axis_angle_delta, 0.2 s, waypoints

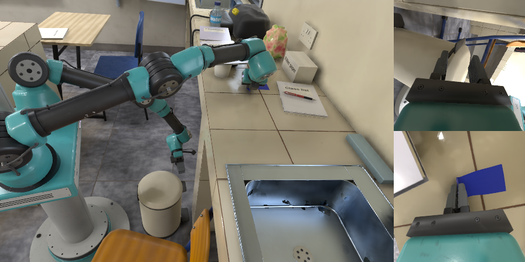R 887 9 968, 22 62 -75, 94 -33 0, 2. L 610 64 389, 1 -90 -43, -13 -42 90, 44. Camera 349 -795 1491, 27 70 -66, 95 -30 7

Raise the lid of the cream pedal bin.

right position: 0.0 0.0 -0.6; rotation: -0.33 0.94 -0.08 0.4; gripper: 0.4
left position: 0.0 0.0 0.0
